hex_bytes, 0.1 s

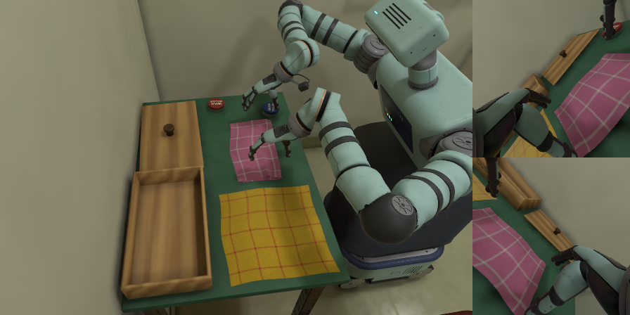R 78 643 778, -5 100 0, -100 -5 -7, 81, tips 13 -10 103, 17 88 105, 3 90 105. L 93 643 579, -5 100 0, 100 5 7, 81, tips 12 10 103, 18 -89 104, 3 -89 105. Base. Camera 723, 0 75 66, 100 0 0

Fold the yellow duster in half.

83C8008038008008000008008008008008008008008008007CC7FF7FC800800800000800800800800800800800800800800800800
